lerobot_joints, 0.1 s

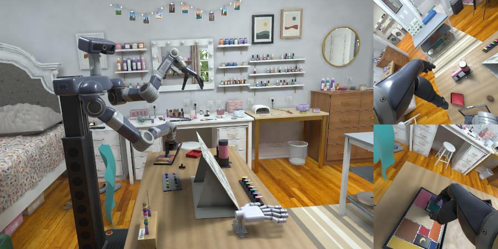R joints -22 49 -54 53 59 -61 -21, 378 233 37, -19 -6 -98, 13 99 -9, 14, tips 15 27 124, 15 66 126, 7 45 63, -10 42 56, -22 41 51. L joints -36 99 45 76 -64 -105 -30, 569 169 486, 0 0 -100, -100 0 0, 96, tips 15 12 123, 21 -106 124, 4 -106 125, -13 -107 122, -28 -104 102. Torso joints 607. Base. Camera 546 -1411 595, -1 98 -21, 100 0 -5
{"right_j1.pos": -22.3, "right_j2.pos": 49.2, "right_j3.pos": -54.3, "right_j4.pos": 53.4, "right_j5.pos": 58.8, "right_j6.pos": -61.3, "right_j7.pos": -21.1, "right_grip.pos": 15, "right_thumb_x.pos": 15.2, "right_thumb_y.pos": 26.5, "right_thumb_z.pos": 124.5, "right_index_x.pos": 15.0, "right_index_y.pos": 66.2, "right_index_z.pos": 125.8, "right_middle_x.pos": 6.7, "right_middle_y.pos": 44.7, "right_middle_z.pos": 62.8, "right_ring_x.pos": -10.4, "right_ring_y.pos": 42.3, "right_ring_z.pos": 56.1, "right_little_x.pos": -21.9, "right_little_y.pos": 41.4, "right_little_z.pos": 51.2, "left_j1.pos": -36.0, "left_j2.pos": 99.1, "left_j3.pos": 45.4, "left_j4.pos": 76.4, "left_j5.pos": -63.7, "left_j6.pos": -105.1, "left_j7.pos": -30.3, "left_grip.pos": 100, "left_thumb_x.pos": 15.1, "left_thumb_y.pos": 12.0, "left_thumb_z.pos": 123.1, "left_index_x.pos": 21.1, "left_index_y.pos": -105.7, "left_index_z.pos": 124.2, "left_middle_x.pos": 4.0, "left_middle_y.pos": -106.2, "left_middle_z.pos": 125.3, "left_ring_x.pos": -12.5, "left_ring_y.pos": -106.9, "left_ring_z.pos": 121.5, "left_little_x.pos": -28.1, "left_little_y.pos": -104.4, "left_little_z.pos": 102.2, "t1.pos": 607.4, "forward.pos": 0.0, "left.pos": 0.0, "turn_left.pos": 0.0}

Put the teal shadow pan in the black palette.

{"right_j1.pos": -25.0, "right_j2.pos": 51.6, "right_j3.pos": -54.4, "right_j4.pos": 49.6, "right_j5.pos": 59.6, "right_j6.pos": -63.2, "right_j7.pos": -21.3, "right_grip.pos": 0, "right_thumb_x.pos": 16.1, "right_thumb_y.pos": 36.2, "right_thumb_z.pos": 122.5, "right_index_x.pos": 16.3, "right_index_y.pos": 56.7, "right_index_z.pos": 123.6, "right_middle_x.pos": 6.7, "right_middle_y.pos": 44.8, "right_middle_z.pos": 62.7, "right_ring_x.pos": -10.6, "right_ring_y.pos": 42.6, "right_ring_z.pos": 55.8, "right_little_x.pos": -21.2, "right_little_y.pos": 40.6, "right_little_z.pos": 51.8, "left_j1.pos": -36.0, "left_j2.pos": 99.1, "left_j3.pos": 45.4, "left_j4.pos": 76.4, "left_j5.pos": -63.7, "left_j6.pos": -105.1, "left_j7.pos": -30.3, "left_grip.pos": 100, "left_thumb_x.pos": 15.1, "left_thumb_y.pos": 12.0, "left_thumb_z.pos": 123.1, "left_index_x.pos": 21.1, "left_index_y.pos": -105.7, "left_index_z.pos": 124.2, "left_middle_x.pos": 4.0, "left_middle_y.pos": -106.2, "left_middle_z.pos": 125.3, "left_ring_x.pos": -12.5, "left_ring_y.pos": -106.9, "left_ring_z.pos": 121.5, "left_little_x.pos": -28.1, "left_little_y.pos": -104.4, "left_little_z.pos": 102.2, "t1.pos": 607.4, "forward.pos": 0.0, "left.pos": 0.0, "turn_left.pos": 0.0}
